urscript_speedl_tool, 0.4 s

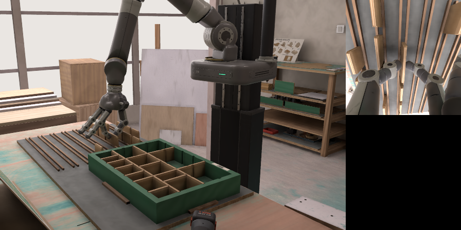R -251 440 1415, -9 99 -6, -80 -11 -59, 6, tips 0 -15 176, 30 120 161, 0 14 178, -30 123 158. Base. Camera 502, 0 25 97, 100 0 0

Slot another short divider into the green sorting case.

speedl(in_tool([0.000, 0.007, -0.053, 0.00, 0.00, 0.00]), a=5)
rq_move(255)
set_thumb([0.000, 0.053, -0.029])
set_index([0.000, -0.031, 0.025])
set_middle([0.000, -0.075, -0.049])
set_ring([0.000, -0.030, 0.023])
set_base([0.000, 0.000, 0.000])
